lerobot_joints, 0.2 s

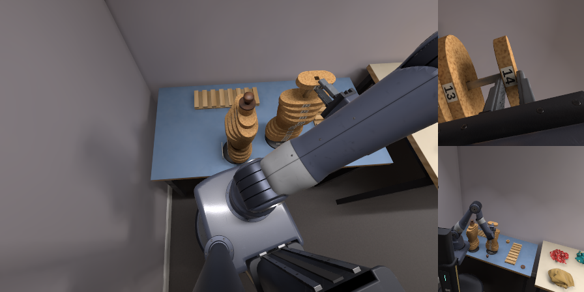R joints 87 41 110 -92 -92 -60, 297 -333 418, 100 9 1, -1 0 100, 21. Torso joints 573. Base. Camera -3 132 876, 40 -14 -91, -33 -94 0
{"j1.pos": 87.5, "j2.pos": 40.6, "j3.pos": 109.9, "j4.pos": -92.3, "j5.pos": -91.9, "j6.pos": -60.4, "grip.pos": 19, "t1.pos": 572.7, "forward.pos": 0.0, "left.pos": 0.0, "turn_left.pos": 0.0}

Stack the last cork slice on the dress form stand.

{"j1.pos": 87.4, "j2.pos": 42.3, "j3.pos": 109.9, "j4.pos": -92.3, "j5.pos": -91.7, "j6.pos": -62.0, "grip.pos": 0, "t1.pos": 572.8, "forward.pos": 0.0, "left.pos": 0.0, "turn_left.pos": 0.0}
